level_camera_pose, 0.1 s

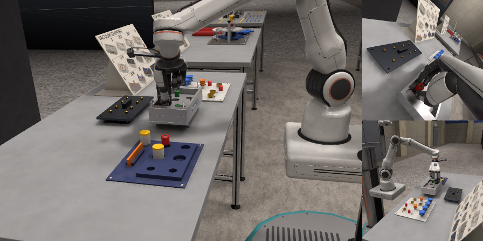R -70 392 1169, 0 100 3, -6 -3 100, 22, tips 21 45 176, 34 89 178, 8 89 178, -15 61 79, -31 59 72. Base. Camera 468, -1 37 93, 100 4 0
R483598542500600503494497600022t500500500i500500500m500500500r500500500l500500500 B500500500

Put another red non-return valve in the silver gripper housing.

R482598542500600503494497600034t501492501i500507500m500502500r501497503l500497503
